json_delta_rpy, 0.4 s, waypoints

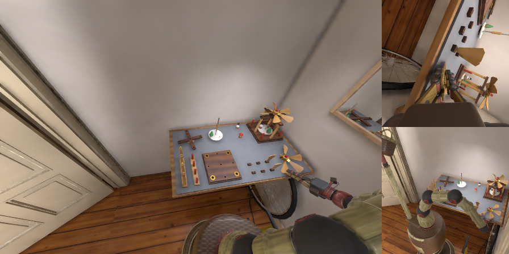R 418 -434 43, 79 35 -50, 30 50 81, 2. Base. Camera 54 186 826, 69 2 -72, 2 -100 0

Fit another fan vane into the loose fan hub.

{"arm": {"position": {"x": 6.2, "y": -2.7, "z": -2.0}, "grip": 0.00}, "base": {"forward": 0.1, "left": 0.0, "turn_left": 0.0}}
